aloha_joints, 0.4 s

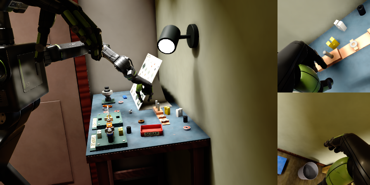R joints 130 75 -88 82 -90 95 -173, 442 -488 416, -1 0 -100, 100 0 -1, 96, tips 15 -12 123, 21 106 124, 4 106 125, -13 107 122, -28 104 102. L joints 98 50 -112 105 52 -68 83, 541 265 88, -3 6 -100, -95 -30 1, 12, tips 15 -28 124, 16 -66 125, 7 -43 74, -10 -40 66, -22 -39 60. Torso joints 443. Base. Camera 613 -960 459, -8 96 -26, 99 6 -8
[1.702, 0.873, -1.963, 1.826, 0.902, -1.179, 1.456, 0.12, 0.015, -0.028, 0.124, 0.016, -0.066, 0.125, 0.007, -0.043, 0.074, -0.010, -0.040, 0.066, -0.022, -0.039, 0.060, 2.269, 1.303, -1.537, 1.433, -1.568, 1.664, -3.013, 1.00, 0.015, -0.012, 0.123, 0.021, 0.106, 0.124, 0.004, 0.106, 0.125, -0.013, 0.107, 0.122, -0.028, 0.104, 0.102, 0.443, 0.000, 0.000, 0.000]

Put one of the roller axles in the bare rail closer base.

[1.667, 0.821, -1.915, 1.565, 0.995, -1.044, 1.312, 0.12, 0.015, -0.028, 0.124, 0.015, -0.066, 0.125, 0.007, -0.043, 0.074, -0.010, -0.040, 0.066, -0.021, -0.039, 0.060, 2.271, 1.302, -1.536, 1.431, -1.568, 1.667, -3.013, 1.00, 0.015, -0.012, 0.123, 0.021, 0.106, 0.124, 0.004, 0.106, 0.125, -0.013, 0.107, 0.122, -0.028, 0.104, 0.102, 0.442, 0.000, 0.000, 0.000]
